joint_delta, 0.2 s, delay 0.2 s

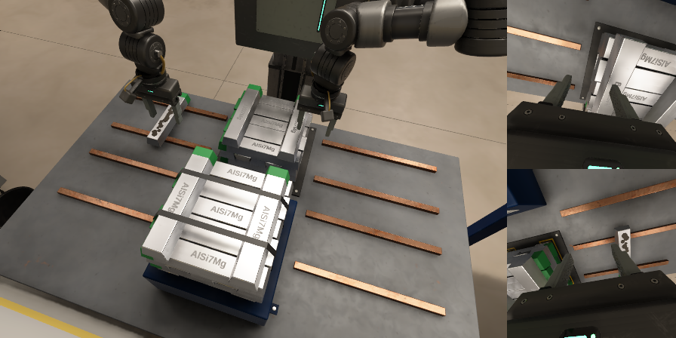R joints 117 39 -117 121 -71 13 -10, 459 -271 205, 0 0 -100, -1 -100 0, 70. L joints 114 19 -107 136 -68 10 25, 370 135 200, -1 0 -100, -1 -100 0, 70. Torso joints 788. Base. Camera 936 121 788, -54 -15 -83, -29 96 2

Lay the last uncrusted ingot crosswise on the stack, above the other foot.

R500500500500500500499500 L505636457418459520277500 B500500500
